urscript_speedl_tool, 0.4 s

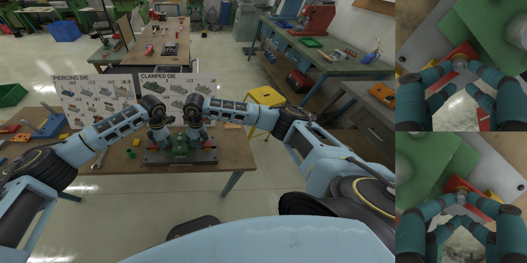R 0 521 331, 5 100 -7, 78 0 62, 12, tips 18 -14 130, 19 14 130, -19 5 130, -19 -5 130. L -164 521 325, -6 100 -6, 77 0 -63, 17, tips 19 16 131, 19 -17 131, -19 -14 131, -19 14 130. Base. Camera 623, 0 79 61, 100 0 0

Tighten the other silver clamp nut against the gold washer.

speedl(in_tool([0.000, -0.006, 0.000, 0.03, 0.00, 0.36]), a=5) # right
rq_move(255) # right
set_thumb([0.000, 0.000, 0.000]) # right
set_index([-0.003, -0.001, 0.000]) # right
set_middle([0.000, 0.000, 0.000]) # right
set_ring([0.000, 0.000, 0.000]) # right
speedl(in_tool([0.015, -0.036, -0.001, 0.17, 0.01, 1.97]), a=5) # left
rq_move(251) # left
set_thumb([0.000, 0.000, 0.000]) # left
set_index([0.000, 0.002, 0.000]) # left
set_middle([0.000, 0.000, 0.000]) # left
set_ring([0.000, 0.000, 0.000]) # left
set_base([0.000, 0.000, 0.000])
